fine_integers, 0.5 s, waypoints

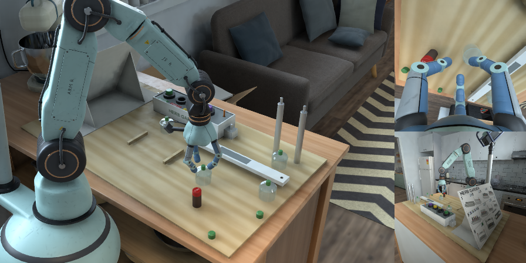R 284 -213 98, 2 -1 -100, 100 -7 2, 38, tips 0 -27 146, 24 14 147, -23 13 146. Base. Camera -557 -840 889, 67 51 -54, 60 -80 0
28363,-21265,9842,22837,21316,128,3788,0,-2683,14619,2356,1351,14651,-2322,1345,14621,0,0,0

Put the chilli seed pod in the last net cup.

21356,-25638,8692,22815,21471,11,3810,0,-2623,14621,2353,1338,14656,-2336,1343,14616,-5,5,0
